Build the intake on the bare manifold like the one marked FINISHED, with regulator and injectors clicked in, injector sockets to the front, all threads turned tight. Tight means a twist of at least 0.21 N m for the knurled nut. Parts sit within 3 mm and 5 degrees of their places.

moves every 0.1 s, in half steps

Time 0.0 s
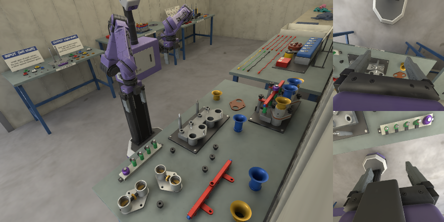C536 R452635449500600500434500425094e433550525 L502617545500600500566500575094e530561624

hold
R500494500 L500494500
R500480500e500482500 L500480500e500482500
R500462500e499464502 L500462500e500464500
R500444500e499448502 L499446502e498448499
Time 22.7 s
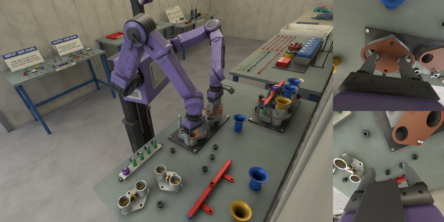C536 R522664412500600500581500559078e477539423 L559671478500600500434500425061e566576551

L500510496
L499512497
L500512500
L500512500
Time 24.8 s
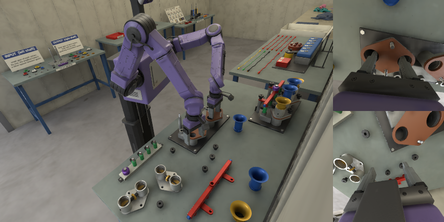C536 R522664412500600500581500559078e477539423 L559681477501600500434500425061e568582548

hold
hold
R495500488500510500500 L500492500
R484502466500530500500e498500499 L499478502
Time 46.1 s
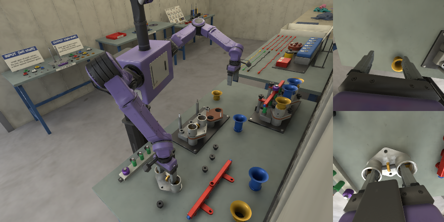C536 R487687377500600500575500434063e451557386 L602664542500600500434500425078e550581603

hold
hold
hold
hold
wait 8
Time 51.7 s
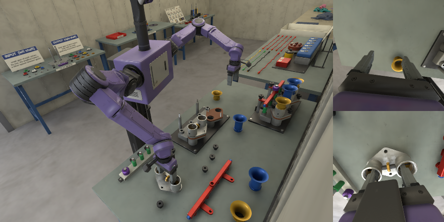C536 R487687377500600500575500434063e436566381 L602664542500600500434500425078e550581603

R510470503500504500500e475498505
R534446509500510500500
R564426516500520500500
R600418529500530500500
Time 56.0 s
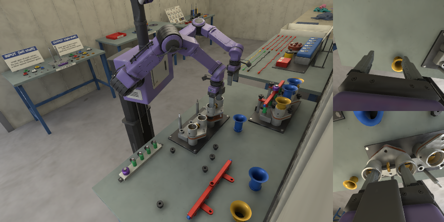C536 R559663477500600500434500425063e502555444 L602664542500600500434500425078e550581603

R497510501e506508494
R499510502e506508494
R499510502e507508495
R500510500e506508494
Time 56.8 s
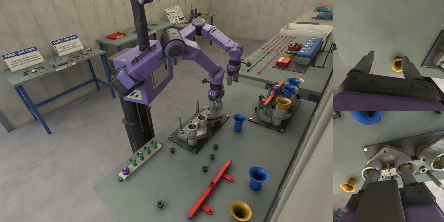C536 R559668477500600500434500425063e504559442 L602664542500600500434500425078e550581603

R500510500e506510497
R500510500e505510496
R500508500e505508496
hold
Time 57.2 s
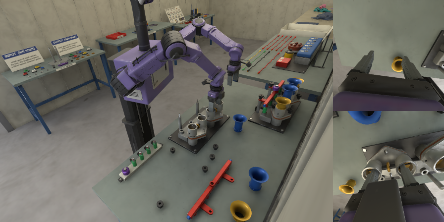C536 R559670477500600500434500425063e505561442 L602664542500600500434500425078e550581603

hold
R497500501
hold
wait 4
R500500500
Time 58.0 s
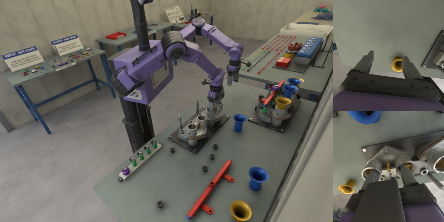C536 R559670477500600500434500425063e505561442 L602664542500600500434500425078e550581603

hold
hold
hold
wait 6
R500500500501498498515
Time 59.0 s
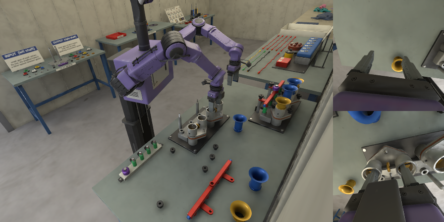C536 R559670477500600500434500425063e505561442 L602664542500600500434500425078e550581603

hold
hold
R500500500500500500500
R500484500
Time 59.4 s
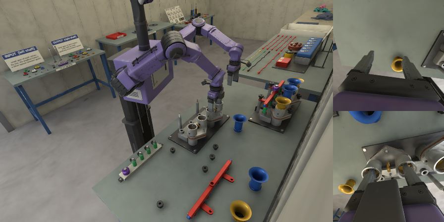C536 R559670477500600500434500425078e505561441 L602664542500600500434500425078e550581603

R498454499
R499430490500492500500
R494424469500474500500
R489440440500446500500e470478425
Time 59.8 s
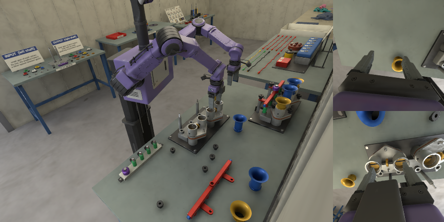C536 R558660476500600500438500422078e501556439 L602664543500600500434500425078e550581603

R486464404500414500500e471496391
R483494377500390500466e472520367
R481518362499376502500e471538361
R480540357497370501500e467556364
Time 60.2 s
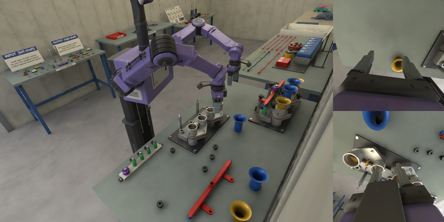C536 R555658454500600501502501400044e496557418 L602664542500600500434500425078e550581603

R480558357497370501500e465572372
R480578362498374499500e464586382
R481594371498382499500e467592402
R484604391498400499500e476588428
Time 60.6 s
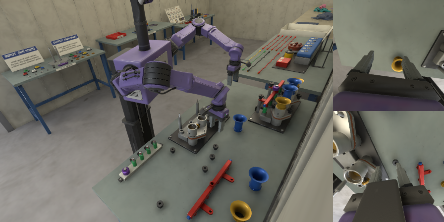C536 R552671430501600501570500428044e490571396 L602664542500600500434500425078e550581603

R489602424498428499500e490576456
R494582456498458499500e503556479
R498548483e507530495
R500518496498494499500e504510500
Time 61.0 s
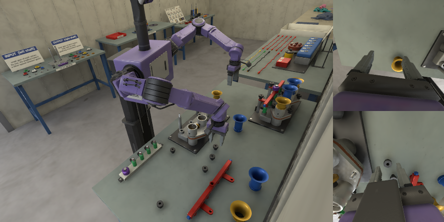C536 R551684422500600500585500448044e488582390 L602664542500600500434500425078e550581603

Re502502501
hold
hold
R499514502
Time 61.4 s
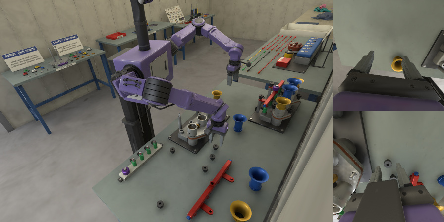C536 R551684422501600500586499448044e489582390 L602664542500600500434500425078e550581603

R498528504500502500500
R498540504
R499540502
R500532500
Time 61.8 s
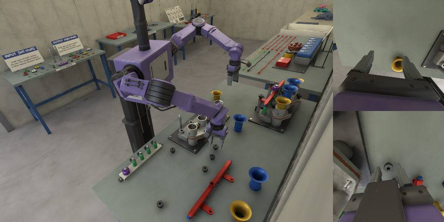C536 R551691423501600500585499448044e491585391 L602664542500600500434500425078e550581603

R500520500
hold
hold
hold
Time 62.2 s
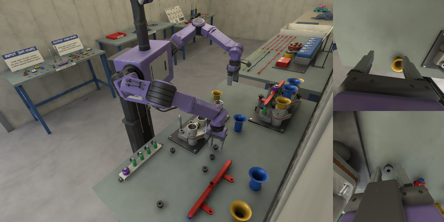C536 R551693423501600500585499448044e491586392 L602664542500600500434500425078e550581603

R498500499500500500460
R498500499500500500460
R500500500500500500473
R500500500
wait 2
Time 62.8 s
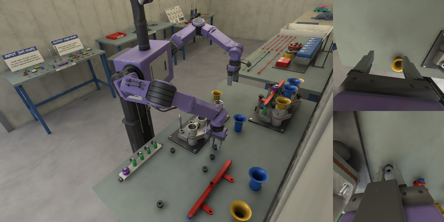C536 R551693423501600500585499448027e491586392 L602664542500600500434500425078e550581603

R500484500
R503466504502494501500e489488494
R508434523502472501500e491474500
R514412549499442502500e497474505
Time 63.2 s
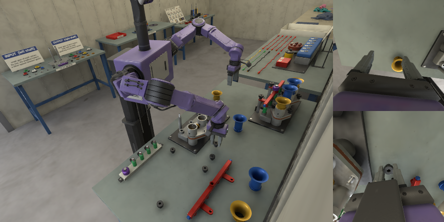C536 R551688424500600500588500452027e490584391 L602664542500600500434500425078e550581603

R524404577500410500500
R531416594500386500500
R534434605500374500500e539502537
R537446609500370500500e545514543
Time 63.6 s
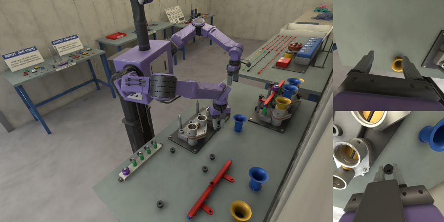C536 R557671441500600500598500521027e494581395 L602664543500600500434500425078e550581603

R536458606500370500500e549524547
R536468606502370501500e549528552
R534476605503370499500e551534557
R533486602503376499500e547536560
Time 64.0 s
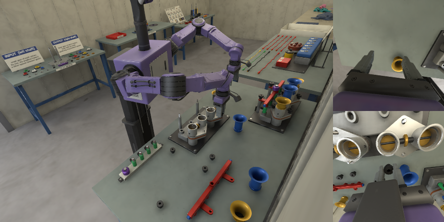C536 R563666459499600500554500584027e502585404 L602664542500600500434500425078e550581603

R528498586501396498500e538536552
R521510566501422498500e531538544
R511512538501454498500e516524525
hold
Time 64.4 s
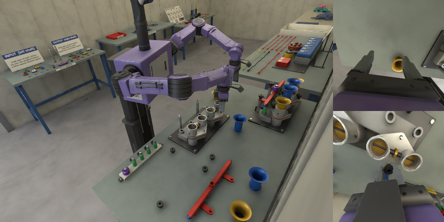C536 R566667470499600500514500599027e508592413 L602664543500600500434500425078e550581603

hold
hold
R499498497500500500500
hold
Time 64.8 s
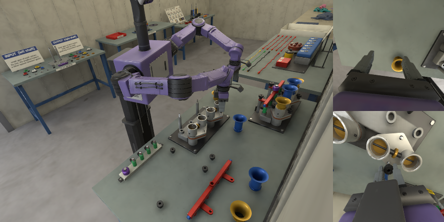C536 R567667470500600501511499599027e508592413 L602664542500600500434500425078e550581603

R500500500
hold
R500504500
R500508500
R500512500
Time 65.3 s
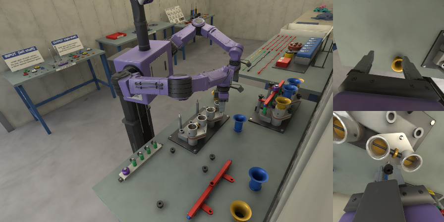C536 R567667470500600501511499599027e509592413 L602664542500600500434500425078e550581603

R499514502
R499514502
R499514502
R500512500
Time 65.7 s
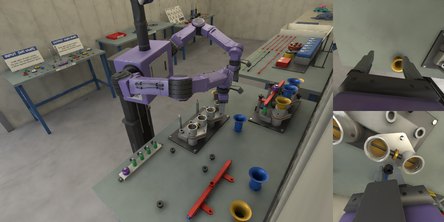C536 R567670470499600501511499599027e509593413 L602664542500600500434500425078e550581603

R500512500
R500512500
R500510500
hold
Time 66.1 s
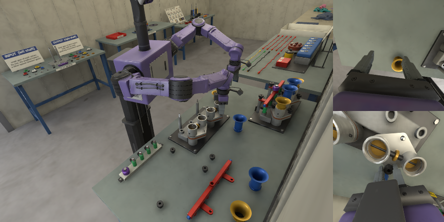C536 R567672470500600501511499599027e509594414 L602664542500600500434500425078e550581603

hold
hold
R500504500500546500500e501492503
R500504500500592500500
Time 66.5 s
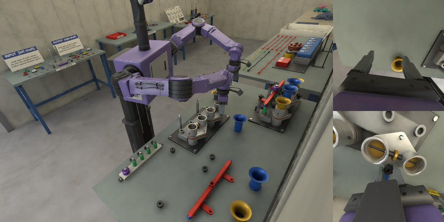C536 R567672470500600501524499597027e509594414 L602664542500600500434500425078e550581603

R500504500500626500500e504470514
R500504500499634502500
R500504500499636502500
R500504500499638502500e502462522
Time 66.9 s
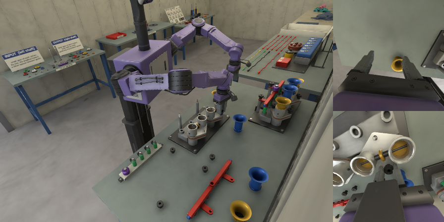C536 R567672471500600501586500551027e509587416 L602664542500600500434500425078e550581603

R500504500499638502500
R498504499499638502500
R498504499499638502500e500460530
R498504499499638502500
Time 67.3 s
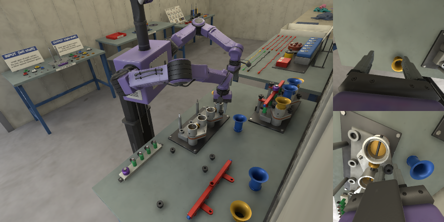C536 R567672471501600501596500471027e509580421 L602664543500600500434500425078e550581603

R498504499500638504500
R498504499501636503500e500464538
R498504499501636503500
R498504499499636502500
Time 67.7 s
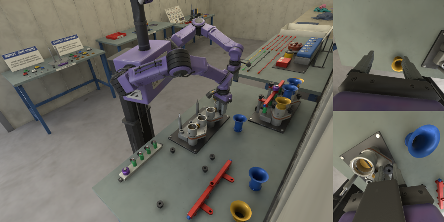C536 R567672470500600501544501410027e509573427 L602664542500600500434500425078e550581603

R498504499501638503500e498468546
R498504499501638503500
R497504501501638503500
R497504501499636502500e496480541
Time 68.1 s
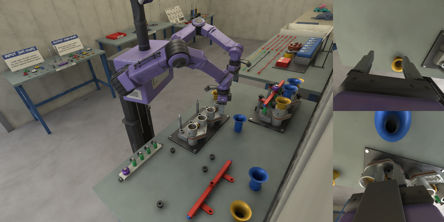C536 R567672470500600501474501404027e508567435 L602664542500600500434500425078e550581603

R497504501499636502500e497490523
R497502501499636502500e498496512
R497502501501638503500e500498509
R497502501501630503500e501500507
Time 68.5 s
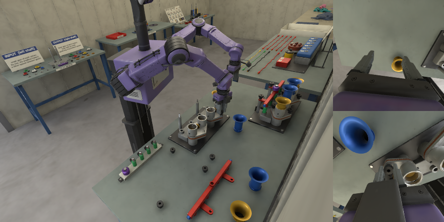C536 R567672470500600501407500463027e508566439 L602664542500600500434500425078e550581603

R497502501499592502500
hold
R499502502499514502500
hold
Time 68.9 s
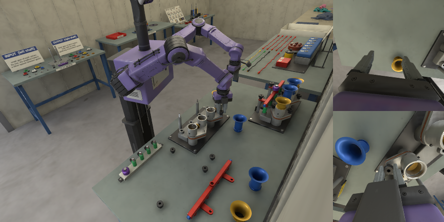C536 R567672470500600500400500493027e508565440 L602664542500600500434500425078e550581603

hold
R500500500500500500500
hold
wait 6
R500500500500500500510
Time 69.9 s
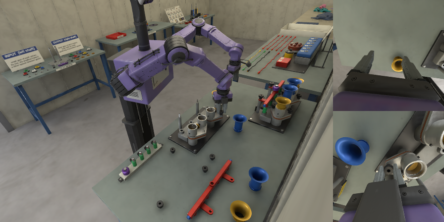C536 R567672470500600500400500493027e508565440 L602664542500600500434500425078e550581603

R500500500500500500506
R499502502e503506490
R499492502502494501500e500504479
R498474499502486501500e496498473
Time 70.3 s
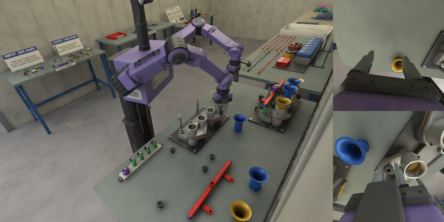C536 R567672471500600500400500493033e508566439 L602664543500600500434500425078e550581603

R498468499502454501500e495498468
R498478499500414500500e500510459
R499492502500378500500e505526453
R500498500500362500500e507532454
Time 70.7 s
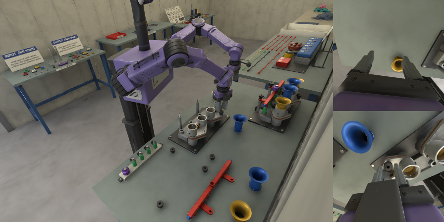C536 R566668471499600501413500452033e507567432 L602664542500600500434500425078e550581603

R503500499501358498500
R501500498501356498500
R500500500501356498500
R498500499500356500500e505542462
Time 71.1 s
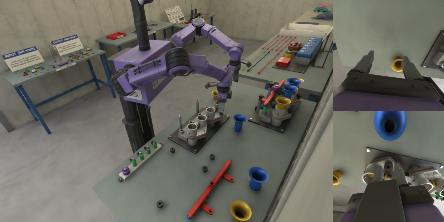C536 R567668470500600501480501402033e508572425 L602664542500600500434500425078e550581603

R500500500500358500500
R501502498501358498500e502546462
R500500500501358498500e502546467
R500500500501356498500
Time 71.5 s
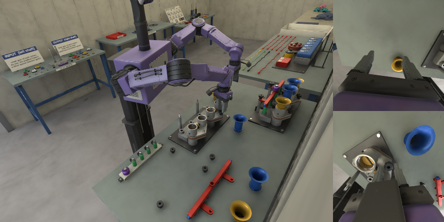C536 R567668470500600501553501415033e509580419 L602664542500600500434500425078e550581603

R500500500501356498500e501548473
R500500500501356498500
R500500500501358498500e500546479
R500500500501358498500
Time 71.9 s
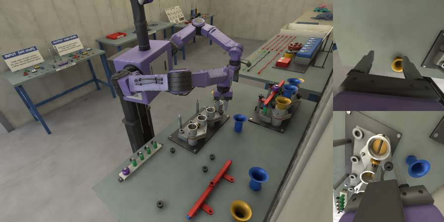C536 R567668470500600501600500496033e509588415 L602664542500600500434500425078e550581603

R498500499500358500500e499544486
R498500499499356497500
R500500500499356497500e496544486
R500500500501356498500
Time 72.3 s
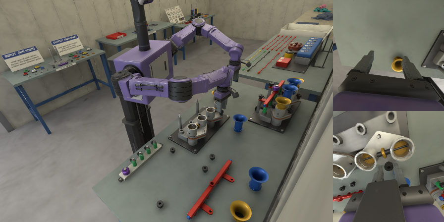C536 R567668470500600501568500574033e508595412 L602664542500600500434500425078e550581603

R500502500500356500500e498546492 Le499500502
R500500500500356500500
R499500502501356498500e497542496
R500500500501358498500
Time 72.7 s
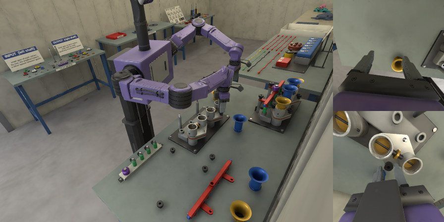C536 R567668470499600500498500600033e508602411 L602664542500600500434500425078e550582603

R498512499501382498500e496540498
R500528500500422500500e496542503
R498532499500460500500e498534504
R500522500500486500467
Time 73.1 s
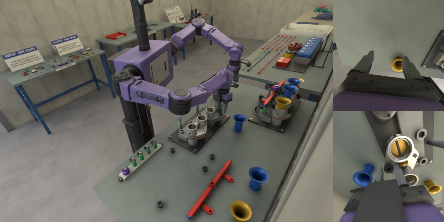C536 R567671470499600501437499578033e507609411 L602664542500600500434500425078e550582603

hold
hold
R500502500500532500500
R500502500500580500500e501484498
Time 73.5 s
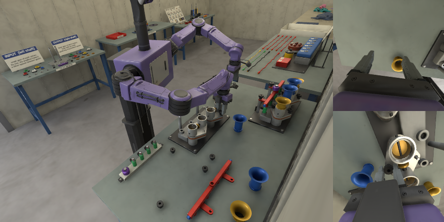C536 R567672470500600501438499579027e507609411 L602664542500600500434500425078e550581603

R500502500500622500500
R500502500499642502500e505468503
R500502500499646502500
R500500500499648502500e504464505
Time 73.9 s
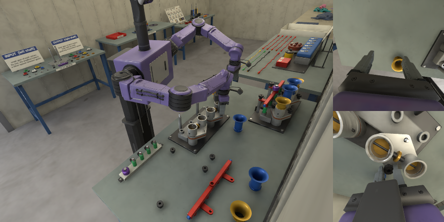C536 R567672470500600501511499599027e508604411 L602664542500600500434500425078e550582603

R500500500499648502500
R500500500499648502500e504460509
R500500500499648502500e502462508
R500500500499648502500
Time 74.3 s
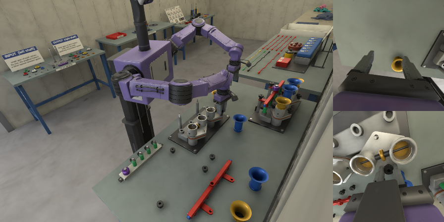C536 R567672470500600501584499554027e509597413 L602664542500600500434500425078e550582603

R500500500499648502500e502460513
R498500499499648502500
R498500499499648502500e505458521
R498500499500646504500
